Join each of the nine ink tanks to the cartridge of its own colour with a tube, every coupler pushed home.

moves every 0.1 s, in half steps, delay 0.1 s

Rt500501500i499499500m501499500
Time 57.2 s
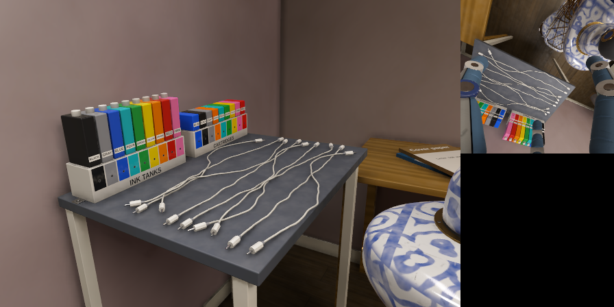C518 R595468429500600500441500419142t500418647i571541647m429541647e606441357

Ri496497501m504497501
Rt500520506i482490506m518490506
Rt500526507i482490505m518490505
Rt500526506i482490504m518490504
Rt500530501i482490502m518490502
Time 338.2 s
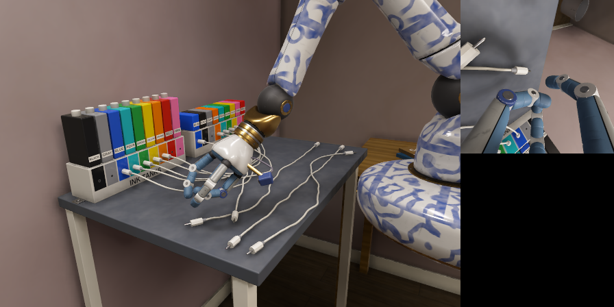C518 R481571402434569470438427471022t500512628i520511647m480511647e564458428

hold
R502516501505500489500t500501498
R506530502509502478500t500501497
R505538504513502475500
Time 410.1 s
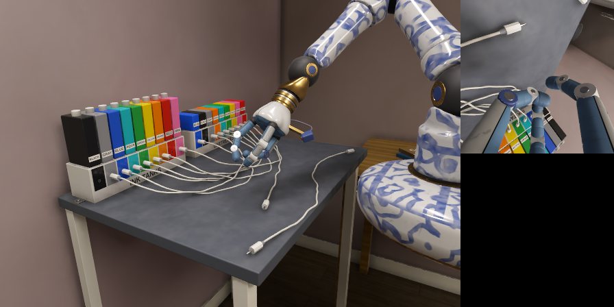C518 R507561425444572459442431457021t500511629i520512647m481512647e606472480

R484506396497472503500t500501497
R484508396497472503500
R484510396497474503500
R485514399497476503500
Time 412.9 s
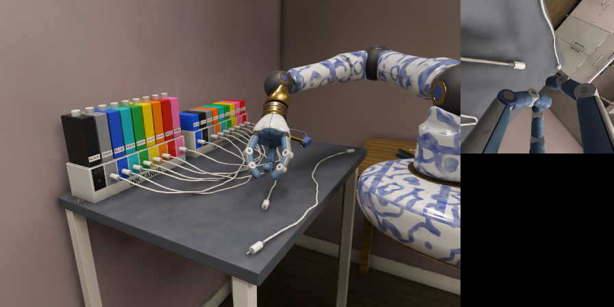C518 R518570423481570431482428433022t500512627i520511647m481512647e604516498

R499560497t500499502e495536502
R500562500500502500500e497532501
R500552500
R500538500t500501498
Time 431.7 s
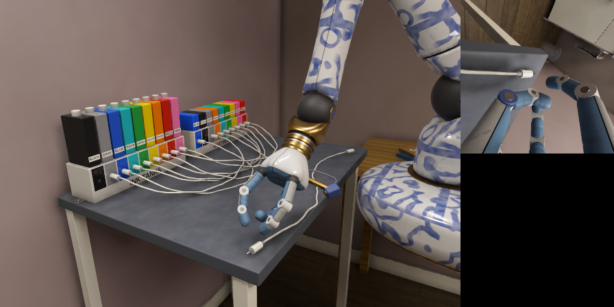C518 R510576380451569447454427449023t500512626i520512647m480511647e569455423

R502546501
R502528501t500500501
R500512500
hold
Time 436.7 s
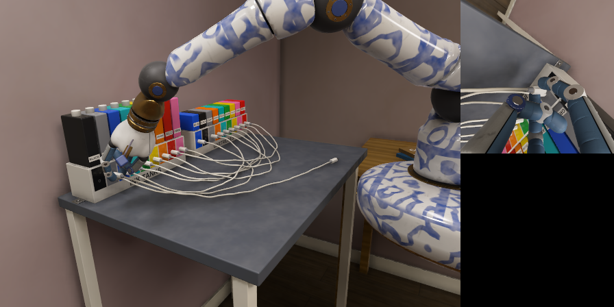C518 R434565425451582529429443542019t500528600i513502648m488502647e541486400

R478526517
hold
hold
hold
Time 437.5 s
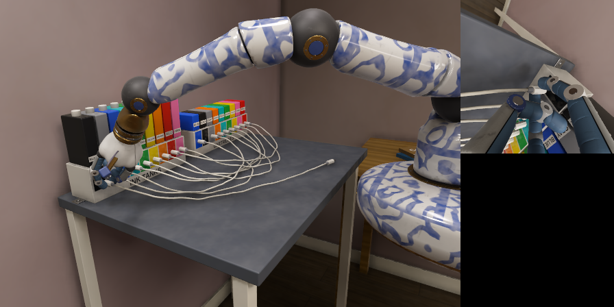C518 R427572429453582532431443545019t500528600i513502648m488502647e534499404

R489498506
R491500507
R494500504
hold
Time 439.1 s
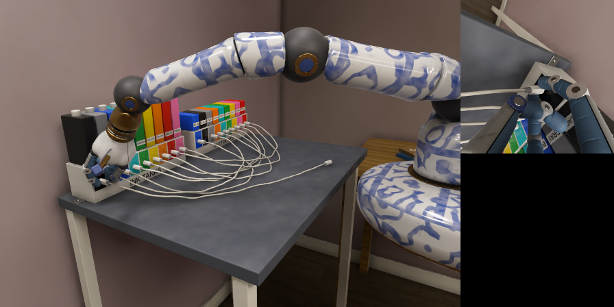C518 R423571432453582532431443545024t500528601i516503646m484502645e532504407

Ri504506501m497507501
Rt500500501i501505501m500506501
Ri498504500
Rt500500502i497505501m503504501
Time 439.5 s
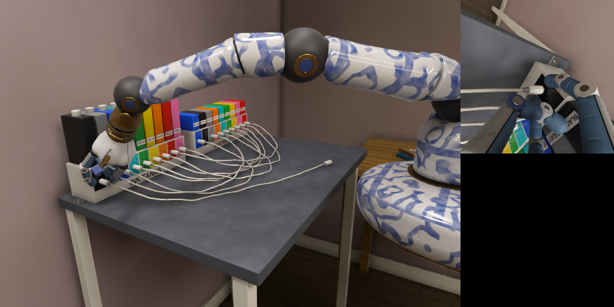C518 R423571432453582532431443545033t500528600i521509646m479509646e532504407

Rt500501502i497507501m503506501
R499500502i497508501m503507501
Ri497508501
Ri498508501m501506501
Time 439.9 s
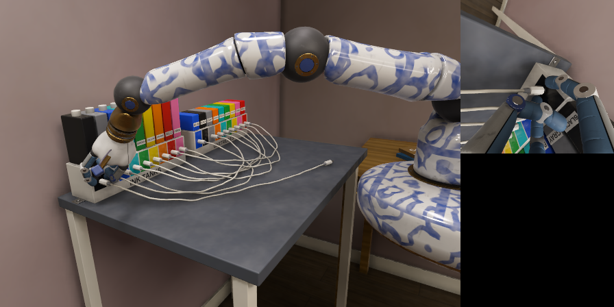C518 R423571431453582531431443545032t500528602i519511647m481511647e532504407

R501500503m500505500
R520502489
R540502477502498501500
R534500480i503495499m498496500
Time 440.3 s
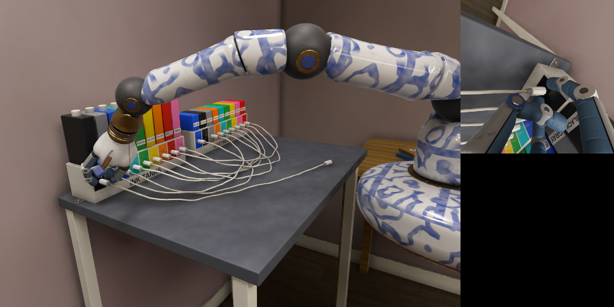C518 R426572430452582531431443545035t500529602i517517648m482515647e535497403

Ri503493499
Ri502495499
Rm500499500
hold
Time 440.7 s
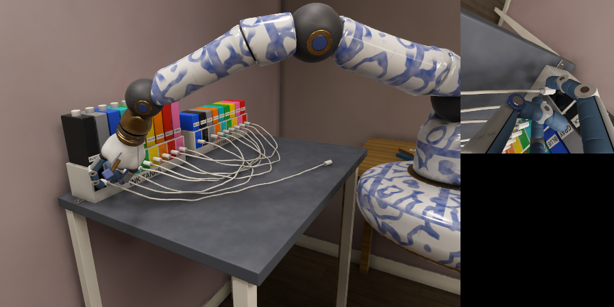C518 R429572428452582532431443544034t500529602i520511647m480511647e536495402

hold
R500500500i492496500m509496500
hold
Ri491495500m509495499
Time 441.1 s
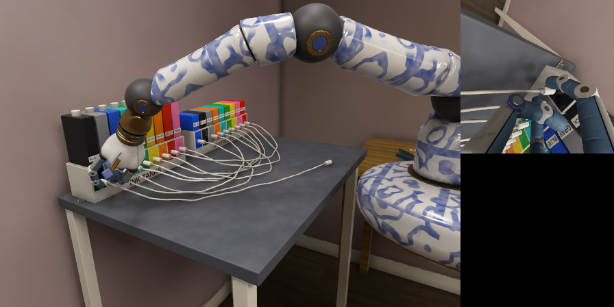C518 R429572428452582532431443544028t500529602i517510647m483510647e536495401

Ri490494498m511494497
Ri491495497m509495497
Rm508495497
Ri490495495m511494495
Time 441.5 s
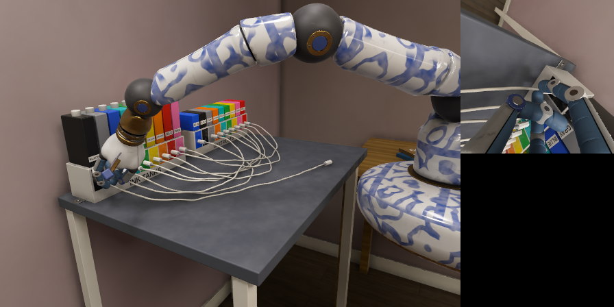C518 R429572428452582532431443544016t500529602i509505646m492505646e536495401

Ri487493493m513493493
Ri486494492m514493491
Ri484495491m516493490
Ri483496490m517495490
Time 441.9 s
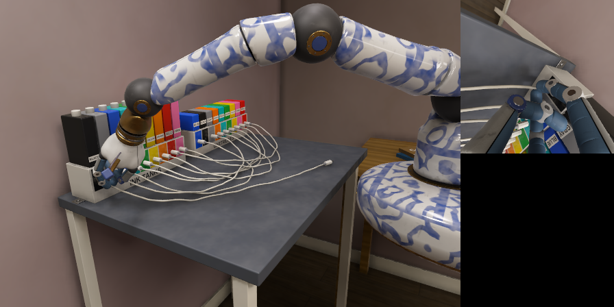C518 R429572428452582532431442544013t500529602i507502646m493502646e536496402

Ri482497489m518496489
hold
R497500503
R491498507
R485496509
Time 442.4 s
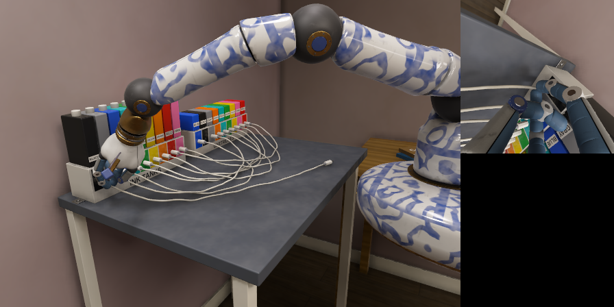C518 R428572428452582532431443544013t500529602i507501645m493501646e535497402

R482496512499500502500t500499498i494503498m506503497
R479496515t500499499i490507498m510508497
R473494517i489509499m510509498
R469494522t500500501i490509500m511509499
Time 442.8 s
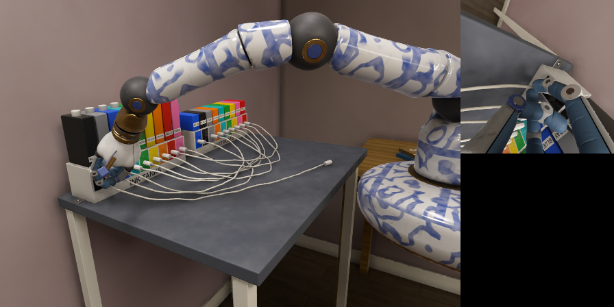C518 R426571429452582531431443545015t500528601i507495643m491494643e534501405

R469496524i492510501m510509500
R473500523t500500501i496513504m508510502
R476502521
R480506518
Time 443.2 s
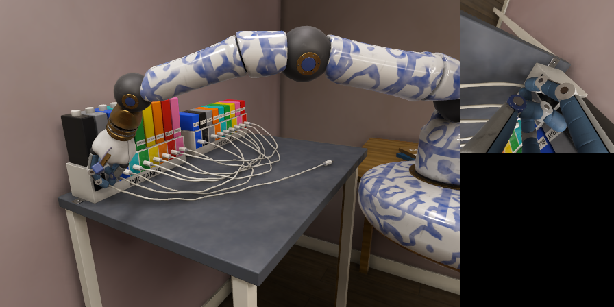C518 R423570431453583531430444545025t500528602i506485640m491484640e532505407

R485508515
R497508507
R512508498
R523510490
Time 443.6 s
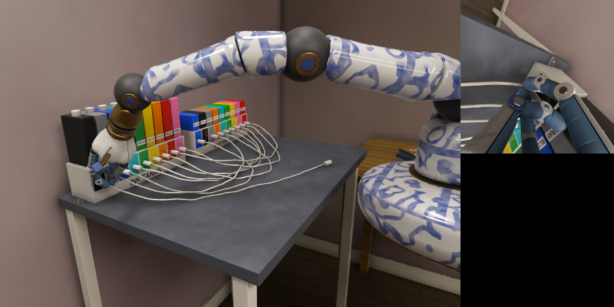C518 R424570431453583531431444545025t500528602i506486641m491485641e533503407

R527510487t500500499i498514502m503513502
R519508491i497514499m504513500
Rt500500501i496513498m506512497
Rt500500501i491509495m509510495
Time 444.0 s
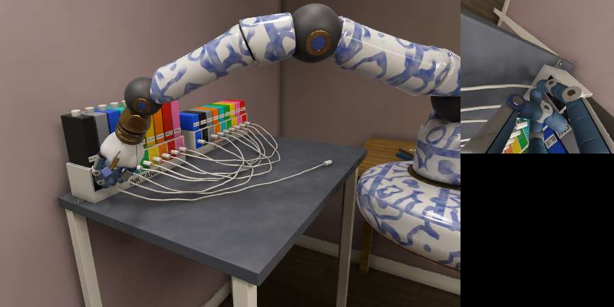C518 R429572428452582531431442545015t500528601i509506646m493505646e536495402

R499498502i487503494m512504494
Rt500500498i485497493m515498493
Rt500497504i496503496m504503496
Rt500488519i505508499m495508499
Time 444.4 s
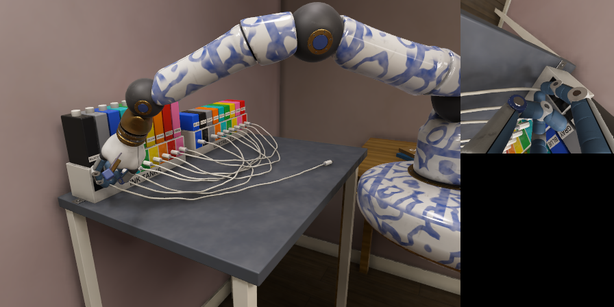C518 R429572428452582531431443544018t500528602i509509646m492508645e536495402

Rt500487522m496509499
Rt500488518i505508499m495508499
Rt500493510i507507499m494506498
Rt500496506i509504501m492504500
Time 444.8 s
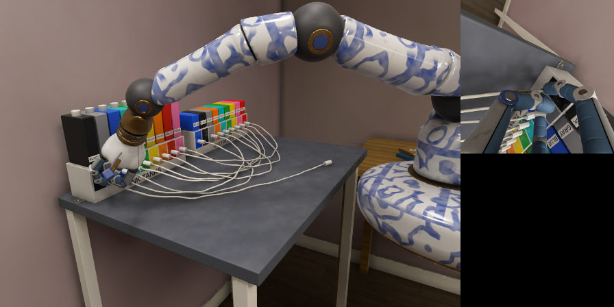C518 R429572428452582531431442544017t500515623i512515643m490512642e536495402

Rt500498504i506499503m488503503
Rt500499503i503495503m493498504
Rt500500501i500495502m498496503
Rt500501497i500496501m501496502
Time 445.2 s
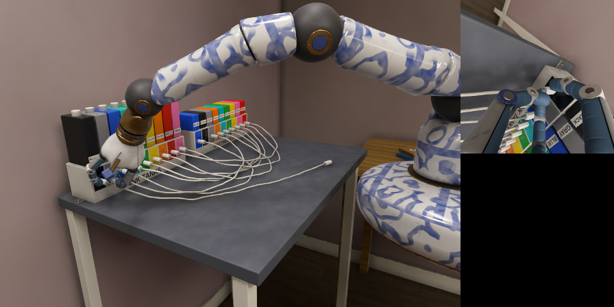C518 R429572428452582531431442544026t500511630i520516645m479516644e536495402

Rt500501497
Rt500501497m501498501
Ri500499500
Rt500500499
R499500502
R497500503
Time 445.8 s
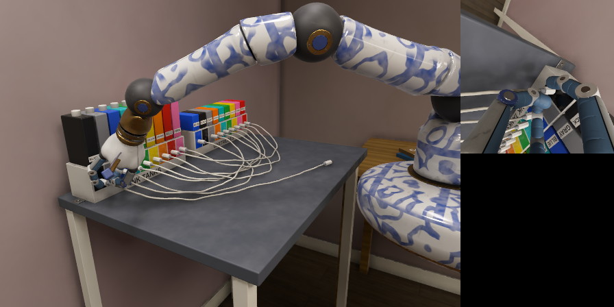C518 R429572428451582531431442544023t500512626i520512646m480511647e536495402

R497500503
Rt500500501
hold
Rt500500501
Rt500506494i493496500m506496500
R500500500t500514485i493496501m508495501
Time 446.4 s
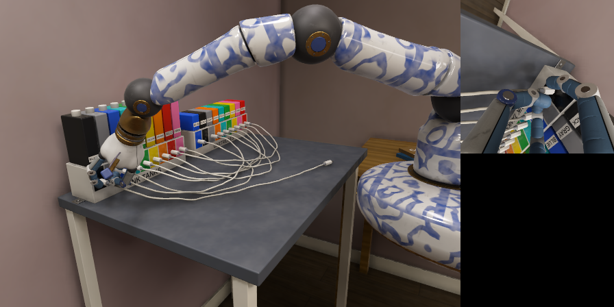C518 R428572428451582531431442544023t500513627i520512646m480511647e536496402

Rt500514483i492495500m509495500
Rt500509487i490494498m511494497
Ri490494497m510495497
Rt500500496i491495497m511494495
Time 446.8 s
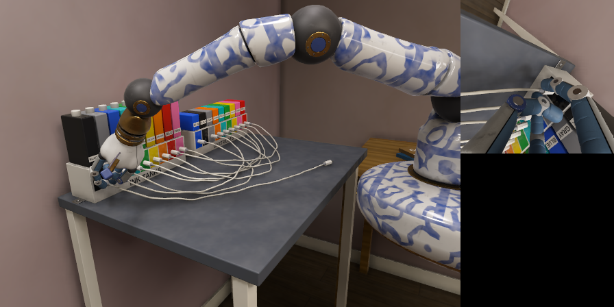C518 R428572428452582531431442544017t500527609i510505646m490505646e536496402

Rt500500497i488494495m513494494
Rt500500496i486494493m516495491
Rt500500496i483495491m517496490
Rt500500496i482496490m518497490
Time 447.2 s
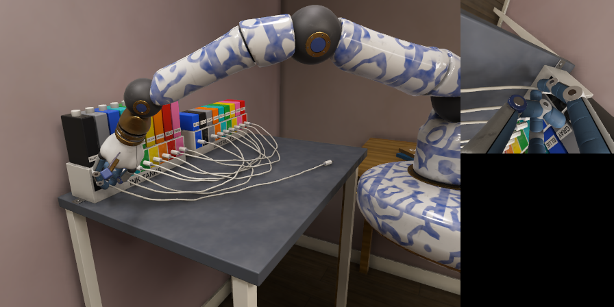C518 R428572429451582531431442544014t500528604i510503647m492502646e536496402

Rt500500496i481498490m519498490
Ri480499490m520500489
hold
R500498500
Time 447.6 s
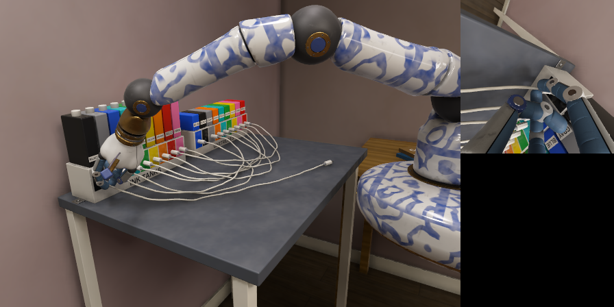C518 R428572428452582531431442544014t500528600i509504647m493503646e536496402

R491496505
R482494512
R473492519t500500502i490498494m506500497
R469492522i487501493m509505497
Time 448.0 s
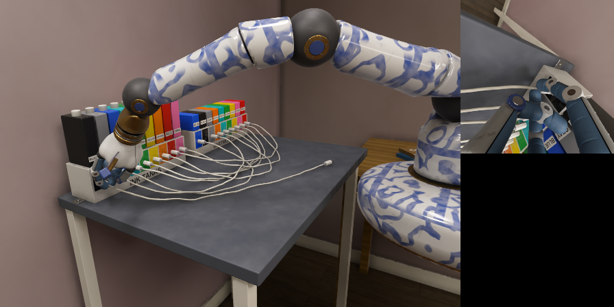C518 R427571429452582531431443545014t500528600i509499646m493497644e534499404

R469496524t500501502i484506492m510509498
R467496521i484506494m508510501
R473498519t500500498i485506495m508510502
R478502517i487507498m507511504
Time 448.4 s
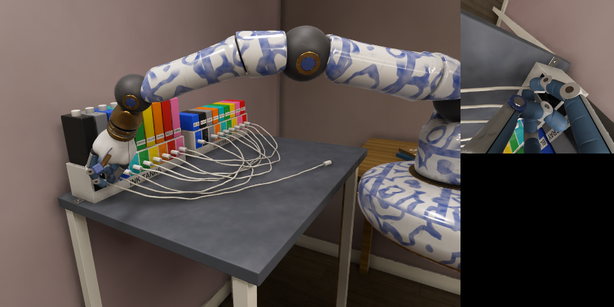C518 R423570431453583531431444545023t500529602i508489641m490486640e532506408

R481506514
R486508514
R500510504
R516510493
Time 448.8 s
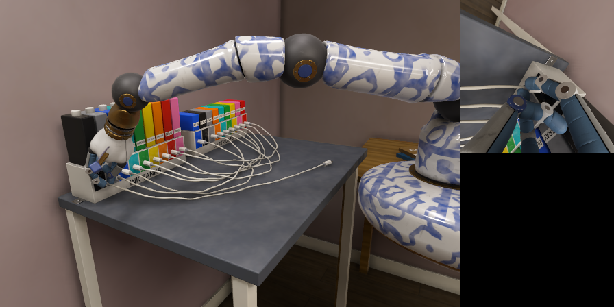C518 R422570432452582531431443545026t500528600i507486640m490483640e532505408

R528510485
R534510481t500500503i497513502m505512501
R528508485i494512499m507511498
Ri491510496m509510496
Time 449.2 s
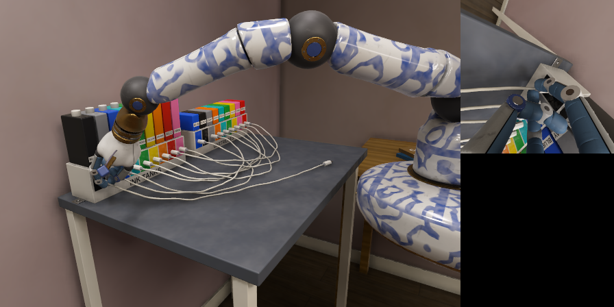C518 R428572429451582531432442544015t500528602i508505647m491502647e536495402

Rt500500498i488504494m513507494
Ri485495491m516501491
Rm517496491
Rt500498505i496499497m498500500
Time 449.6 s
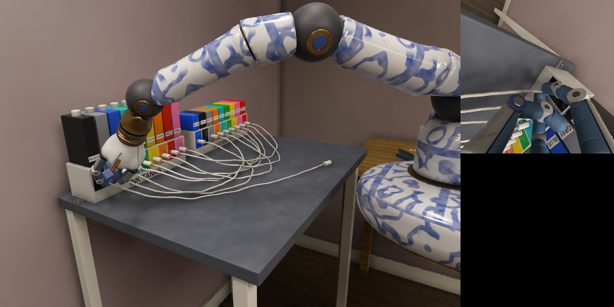C518 R429572428451582531431442544020t500528601i508511647m492509646e536495402

Rt500488521i507505499m493505499
Rt500486524i506506499m494506499
Rt500487520i506505499m494507499
Rt500493511i508502501m492503501
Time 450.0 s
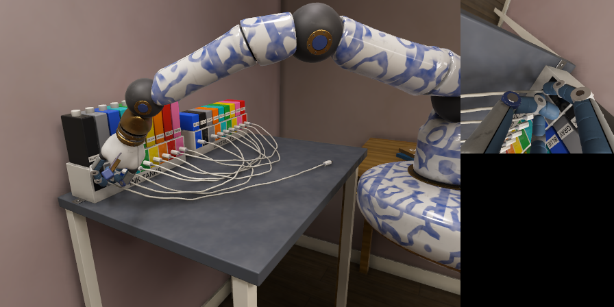C518 R429572428452582531431442544020t500516622i513515645m487512645e536495402

Rt500496506i506498501m494500501
Rt500498504i504496501m497498501
Rt500498504i502497501m499498501
Rt500500501
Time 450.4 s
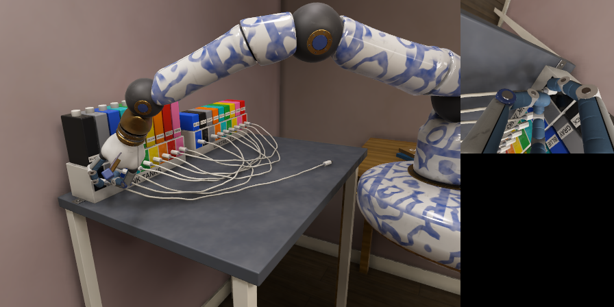C518 R429572428452582531431442544022t500511631i519513646m481513646e536495402

Rt500501497
Rt500500498i500499500m500499500
Rt500500498
Rt500501497
R503498499
R520486498500504500500t500501498
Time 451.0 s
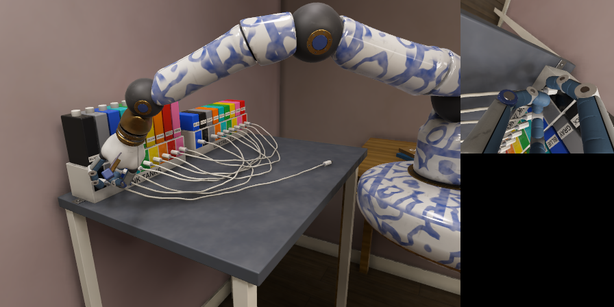C518 R429572428452582531431442544022t500512628i520512647m480512646e536495402

R544468499500508500500
R569462505502516501500
R588466517502528501500
R594476524504536502500
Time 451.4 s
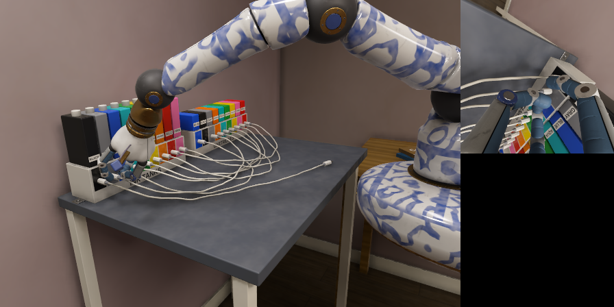C518 R440566429454581536436441550023t500512627i520512647m480512646e544482395

R592482529504540502500
R591486531504540502500t500500501
R590488533504540502500
R590492535504540502500t500499502
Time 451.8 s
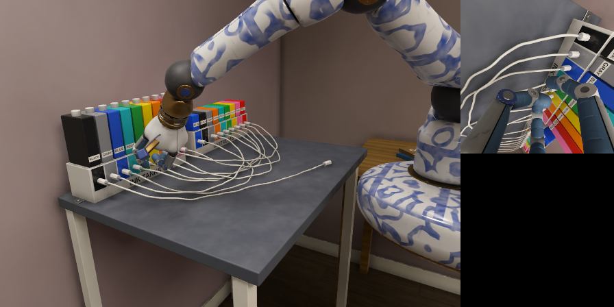C518 R457563434462580547451440563023t500512627i520512647m480512646e551476387

R589494537504542500500
R588496538504542500500
R588496538504540500500t500501498
R588496538504540500500t500501497
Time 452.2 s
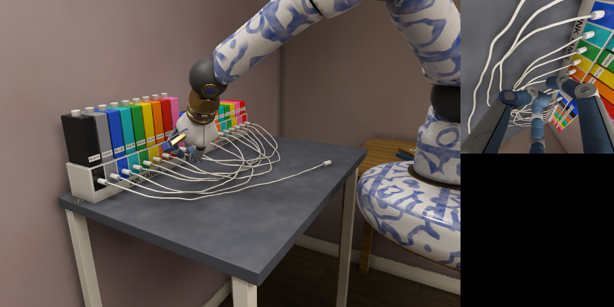C518 R476561442476578558471438573022t500511629i520512647m480512646e557473380

R588496538504542500500
R588498538505542498500
R588498538505540498500
R585500539505540498500
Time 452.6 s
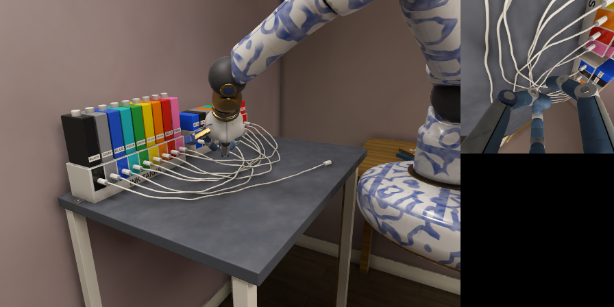C518 R498561452496576564496435576023t500512626i520512647m480512646e561472376

R585500539505540498500
R587500540505540498500
R587500540505540498500
R585500539505540498500t500500501
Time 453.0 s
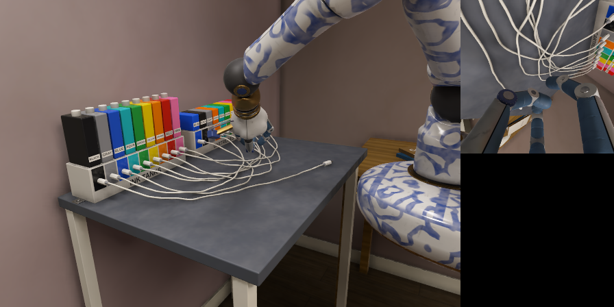C518 R517561460515574565517433572023t500512626i520512647m480512646e561473375

R585500539505540498500
R585502539503540497500t500500501
R585504539503540497500t500500501
R585504541503538497500t500499502
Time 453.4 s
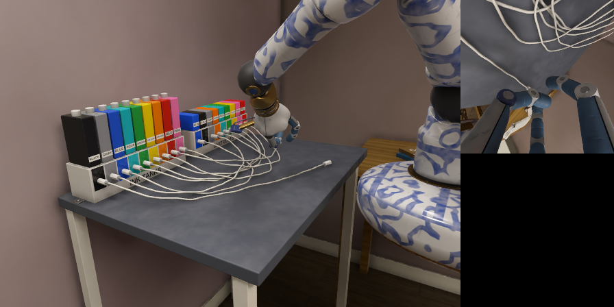C518 R536561468535572560536431562023t500512627i520512647m480512646e558474378

R587506540503538497500t500499502
R589510541503538497500t500500501
R586514542503538497500t500501498
R576522536502530496500t500501497
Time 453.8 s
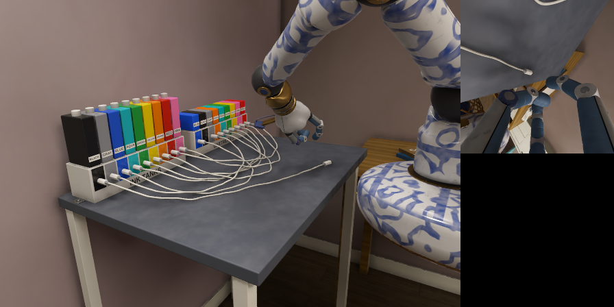C518 R555563477552570549551429548022t500512629i520512647m480512646e552477385

R562528528502520496500
R539522516501510498500
hold
hold
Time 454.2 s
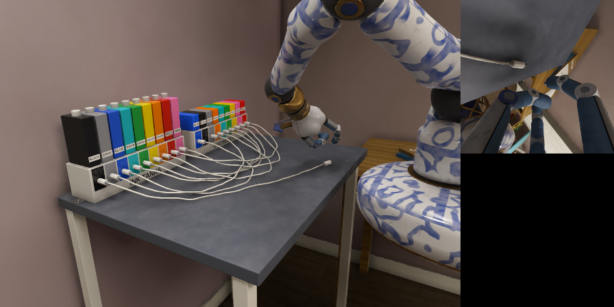C518 R566568482559569542555427541023t500513626i520512647m480512646e548479390

hold
R500522500
R500548500
R498562499t500500501
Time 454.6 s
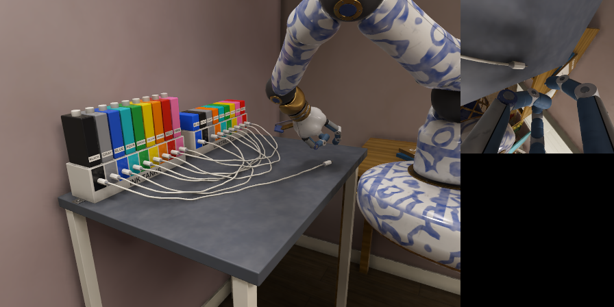C518 R566571482559569543555427541023t500513626i520512647m480512646e545482391

R498562499
R498552499t500499501
R500538500t500499501
R500520500t500499502
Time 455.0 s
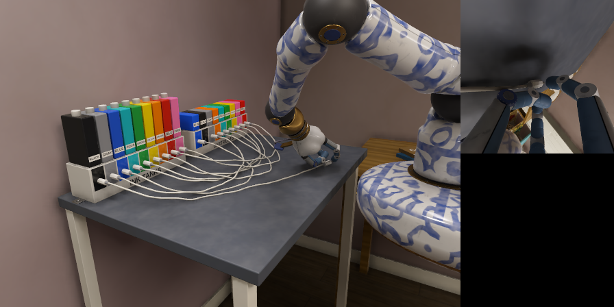C518 R566582482559568543555427541023t500512627i520512647m480512646e541489392

hold
Rt500498502
Rt500498499
Rt500493502i492495500m508495500
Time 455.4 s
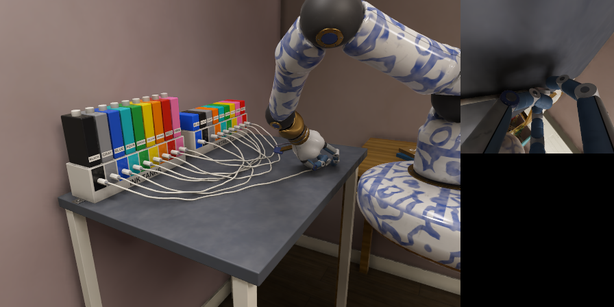C518 R566584481558569542556428541024t500514626i520512647m480512646e541489393

Rt500490504m508495501
Rt500490504i491495500m508495500
Rt500490503i490494497m511494497
Rt500490503i489494496m512494495
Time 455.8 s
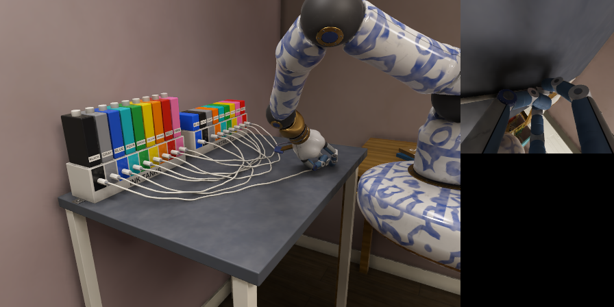C518 R566584482558570542556428541012t500511624i513507647m486507648e541489394

Rt500492502i488494495m512494495
Rt500495500
Rt500498499
Rt500500499
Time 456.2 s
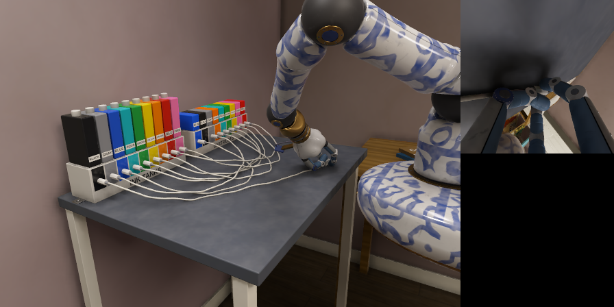C518 R566583482558570542556428541009t500510620i512506648m488506648e541488394

Rt500502500
Rt500502506
Rt500500507
R501508498501498498500t500499506
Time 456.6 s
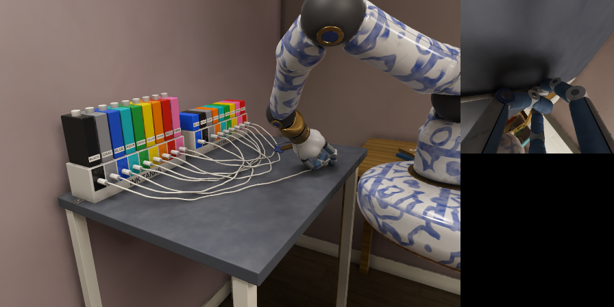C518 R566584482558570542556428541012t500514622i512508648m488508648e541489393

Rt500498505m511493494
Rt500498505i489492494
Rt500507492i488493494
Rt500514485
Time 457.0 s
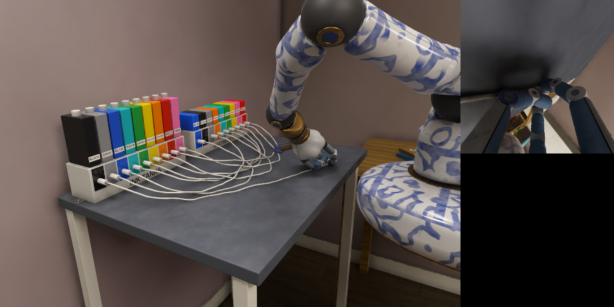C518 R566584481558569543556428541012t500514627i512508648m488508648e541489393

R502506501t500515484
Ri488492494
hold
hold
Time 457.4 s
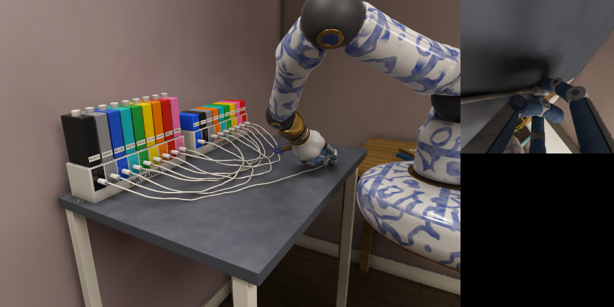C518 R566584481558569543555427541023t500529610i512508648m488508648e541490392

hold
Rm510493495
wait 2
R497480503499496502500
R491452505499490502500
